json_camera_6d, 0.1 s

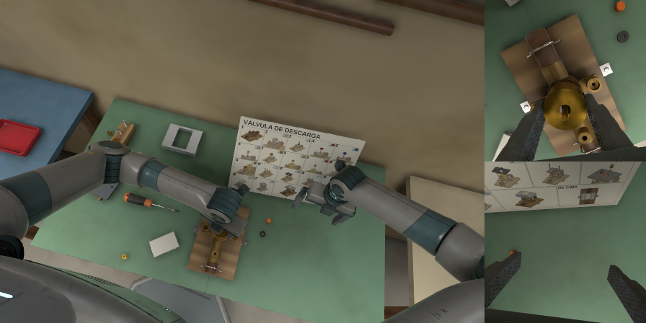R 237 168 939, -10 44 89, 93 37 -8, 128. L -68 220 932, -10 44 89, 85 50 -15, 58. Base. Camera 1037, 10 -44 -89
{"right": {"position": [0.237, 0.168, 0.939], "rotation": [0.364, -0.816, 0.448, 0.926, 0.369, -0.081], "gripper": 0.128}, "left": {"position": [-0.068, 0.220, 0.932], "rotation": [0.514, -0.745, 0.425, 0.852, 0.500, -0.154], "gripper": 0.058}, "base": [0.000, 0.000, 0.000]}

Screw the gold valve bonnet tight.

{"right": {"position": [0.237, 0.169, 0.939], "rotation": [0.364, -0.817, 0.448, 0.926, 0.368, -0.081], "gripper": 0.128}, "left": {"position": [-0.067, 0.219, 0.932], "rotation": [0.924, -0.292, 0.247, 0.370, 0.847, -0.381], "gripper": 0.048}, "base": [0.000, 0.000, 0.000]}
